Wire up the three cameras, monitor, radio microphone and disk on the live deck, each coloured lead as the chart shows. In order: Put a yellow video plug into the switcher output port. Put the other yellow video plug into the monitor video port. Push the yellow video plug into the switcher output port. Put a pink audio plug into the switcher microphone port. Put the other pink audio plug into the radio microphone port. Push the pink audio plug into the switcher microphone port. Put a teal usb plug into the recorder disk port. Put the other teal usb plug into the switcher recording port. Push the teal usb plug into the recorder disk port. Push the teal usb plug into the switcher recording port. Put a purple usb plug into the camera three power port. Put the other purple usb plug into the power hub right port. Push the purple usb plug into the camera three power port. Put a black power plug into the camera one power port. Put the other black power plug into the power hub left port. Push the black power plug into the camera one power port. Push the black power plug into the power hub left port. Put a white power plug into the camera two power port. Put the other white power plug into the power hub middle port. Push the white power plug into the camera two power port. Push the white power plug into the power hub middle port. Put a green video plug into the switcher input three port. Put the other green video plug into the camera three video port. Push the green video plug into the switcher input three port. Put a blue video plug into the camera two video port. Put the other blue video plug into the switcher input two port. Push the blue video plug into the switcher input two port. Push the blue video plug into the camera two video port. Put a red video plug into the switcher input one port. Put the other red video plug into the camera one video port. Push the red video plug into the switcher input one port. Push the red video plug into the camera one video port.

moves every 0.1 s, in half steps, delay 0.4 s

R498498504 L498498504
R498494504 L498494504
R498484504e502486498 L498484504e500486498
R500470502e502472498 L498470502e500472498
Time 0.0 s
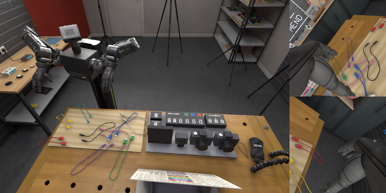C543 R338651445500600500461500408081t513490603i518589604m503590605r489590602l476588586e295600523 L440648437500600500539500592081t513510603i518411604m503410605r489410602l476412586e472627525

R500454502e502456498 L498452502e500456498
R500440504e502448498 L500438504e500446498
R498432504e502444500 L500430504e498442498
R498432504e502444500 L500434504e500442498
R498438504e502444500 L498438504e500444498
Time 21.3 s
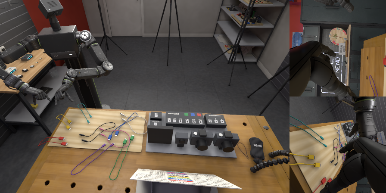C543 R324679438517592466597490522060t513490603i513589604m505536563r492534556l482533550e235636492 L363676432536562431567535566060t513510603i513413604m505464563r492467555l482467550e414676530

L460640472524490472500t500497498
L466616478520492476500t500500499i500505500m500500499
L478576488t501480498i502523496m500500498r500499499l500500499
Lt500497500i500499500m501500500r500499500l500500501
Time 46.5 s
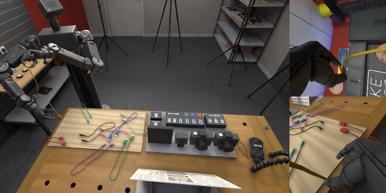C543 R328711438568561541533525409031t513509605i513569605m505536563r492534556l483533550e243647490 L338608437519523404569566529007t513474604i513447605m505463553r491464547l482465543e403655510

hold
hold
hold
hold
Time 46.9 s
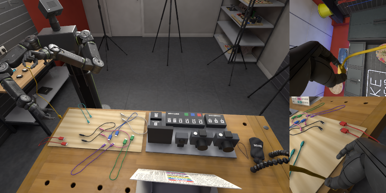C543 R328711438568561541533525409031t513509605i513569605m505536563r492534556l483533550e243647490 L338610436519523404569566529007t513474604i513447605m505463553r491464547l482465543e403656511

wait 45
L502492502
L502486502
L502480504
L502482504
L500486504
hold
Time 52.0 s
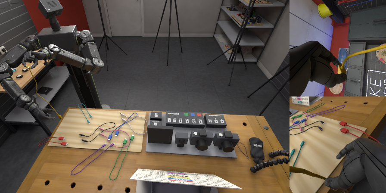C543 R328711438568561541533525409031t513509605i513569605m505536563r492534556l483533550e243647490 L338609436519523404569566529007t513474604i513447605m505463553r491464547l482465543e403656510

hold
hold
hold
hold
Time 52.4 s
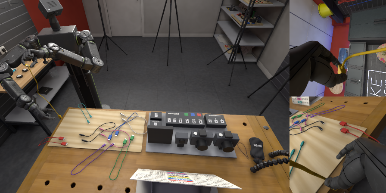C543 R328711438568561541533525409031t513509605i513569605m505536563r492534556l483533550e243647490 L338607436519523404569566529007t513474604i513447605m505463553r491464547l482465543e403655510

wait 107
Lt503482494
hold
hold
hold
hold
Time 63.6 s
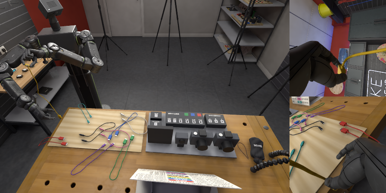C543 R328711438568561541533525409031t513509605i513569605m505536563r492534556l483533550e243647490 L338607436519523404569566529007t513474604i513447605m505463553r491464547l482465543e402655510

hold
hold
hold
hold
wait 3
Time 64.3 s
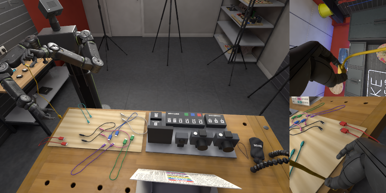C543 R328711438568561541533525409031t513509605i513569605m505536563r492534556l483533550e243647490 L338607436519523404569566529007t514474604i513447605m505463553r491464547l482465543e402655510

hold
hold
hold
Lt501481493
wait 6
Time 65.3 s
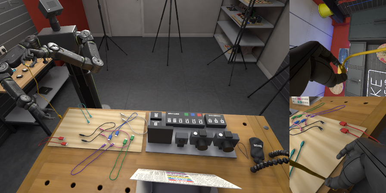C543 R328711438568561541533525409031t513509605i513569605m505536563r492534556l483533550e243647490 L338607436519523404569566529007t513474604i513447605m505463553r491464547l482465543e402655510

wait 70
L502488504
L502476504
L502470504
L500470504
hold
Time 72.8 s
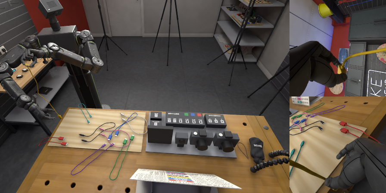C543 R328711438568561541533525409031t513509605i513569605m505536563r492534556l483533550e243647490 L338607436519523404569566529007t513474604i513447605m505463553r491464547l482465543e402655510

hold
L502494502
hold
hold
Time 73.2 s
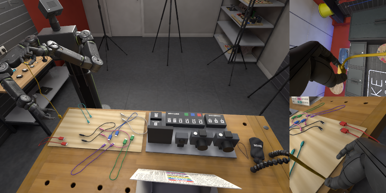C543 R328711438568561541533525409031t513509605i513569605m505536563r492534556l483533550e243647490 L338604437519523404569566529007t513474604i513447605m505463553r491464547l482465543e402652509

hold
hold
hold
hold
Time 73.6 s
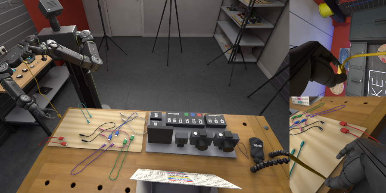C543 R328711438568561541533525409031t513509605i513569605m505536563r492534556l483533550e243647490 L338602437519523404569566529007t513474604i513447605m505463553r491464547l482465543e402651508

Lt501482494
hold
hold
hold
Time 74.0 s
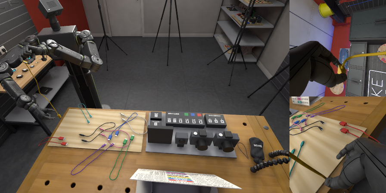C543 R328711438568561541533525409031t513509605i513569605m505536563r492534556l483533550e243647490 L338602436519523404569566529007t513474604i513447605m505463553r491464547l482465543e402651508

hold
hold
hold
hold
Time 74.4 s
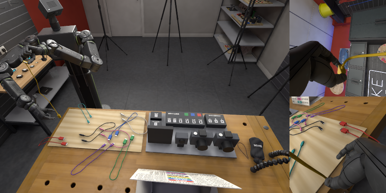C543 R328711438568561541533525409031t513509605i513569605m505536563r492534556l483533550e243647490 L338602436519523404569566529007t512474604i513447605m505463553r491464547l482465543e402651508

hold
hold
hold
hold
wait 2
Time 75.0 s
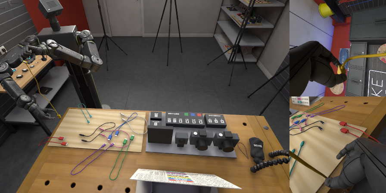C543 R328711438568561541533525409031t513509605i513569605m505536563r492534556l483533550e243647490 L338602436519523404569566529007t512474604i513447605m505463553r491464547l482465543e402651508

hold
hold
Lt503481493
hold
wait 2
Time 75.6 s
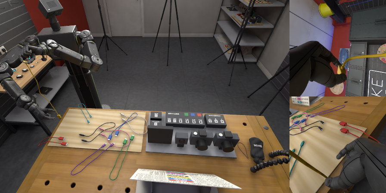C543 R328711438568561541533525409031t513509605i513569605m505536563r492534556l483533550e243647490 L338602436519523404569566529007t512474604i513447605m505463553r491464547l482465543e402651508

hold
hold
hold
L500504504
L500508504
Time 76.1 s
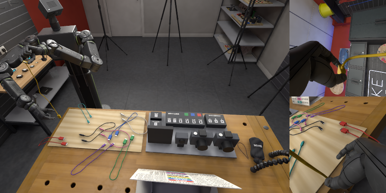C543 R328711438568561541533525409031t513509605i513569605m505536563r492534556l483533550e243647490 L338602436519523404569566529007t512474604i513447605m505463553r491464547l482465543e402651508

L500510504
L502510504
hold
hold
hold
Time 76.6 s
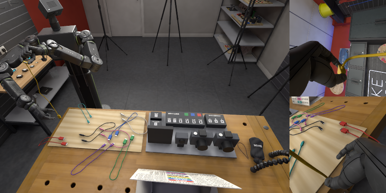C543 R328711438568561541533525409031t513509605i513569605m505536563r492534556l483533550e243647490 L338603437519523404569566529007t512474604i513447605m505463553r491464547l482465543e402652508

hold
hold
L500498502
hold
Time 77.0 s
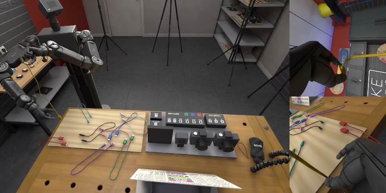C543 R328711438568561541533525409031t513509605i513569605m505536563r492534556l483533550e243647490 L338604437519523404569566529007t512474604i513447605m505463553r491464547l482465543e402653509

Lt504481493
hold
hold
hold
